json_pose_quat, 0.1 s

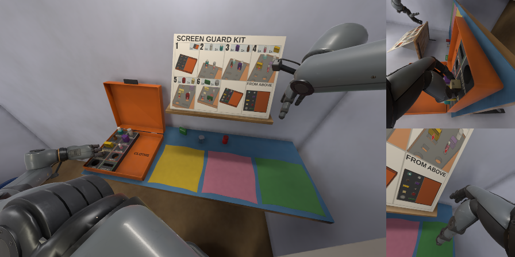R 629 5 377, 0 0 -100, 100 0 0, 96, tips 17 -13 122, 29 106 123, 6 107 125, -18 107 121. L 189 723 54, 68 27 -68, -56 79 -24, 10, tips 17 -27 124, 25 -62 125, 6 -45 64, -14 -43 57. Base. Head 35 42. Camera 118 48 628, 61 43 -67, 57 -82 0
{"right": {"position": [0.629, 0.005, 0.377], "rotation": [0.000, 0.707, 0.707, 0.000], "gripper": 0.096, "thumb": [0.017, -0.013, 0.122], "index": [0.029, 0.106, 0.123], "middle": [0.006, 0.107, 0.125], "ring": [-0.018, 0.107, 0.121]}, "left": {"position": [0.189, 0.723, 0.054], "rotation": [0.400, -0.320, 0.859, 0.008], "gripper": 0.010, "thumb": [0.017, -0.027, 0.124], "index": [0.025, -0.062, 0.125], "middle": [0.006, -0.045, 0.064], "ring": [-0.014, -0.043, 0.057]}, "base": [0.000, 0.000, 0.000], "head": [0.610, 0.733]}

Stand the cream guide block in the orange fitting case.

{"right": {"position": [0.629, 0.004, 0.377]}, "left": {"position": [0.190, 0.723, 0.054], "gripper": 0.007, "thumb": [0.018, -0.027, 0.124], "index": [0.025, -0.061, 0.125], "ring": [-0.013, -0.043, 0.057]}}
